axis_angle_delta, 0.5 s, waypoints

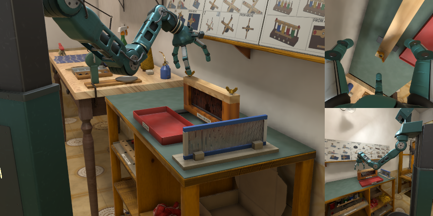R 666 -118 201, 22 -19 -96, -69 67 -29, 131, tips 0 -74 153, 64 37 153, -64 37 153. Base. Camera -702 -752 481, 83 47 -29, 48 -87 -3

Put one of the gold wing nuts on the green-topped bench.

position: 0.5 0.8 0.2; rotation: 0.65 0.67 -0.37 18.1; gripper: 9.7; thumb: 0.0 1.3 -0.1; index: -1.9 -1.1 -0.1; middle: 1.9 -1.1 -0.1
base: 0.0 0.0 0.0
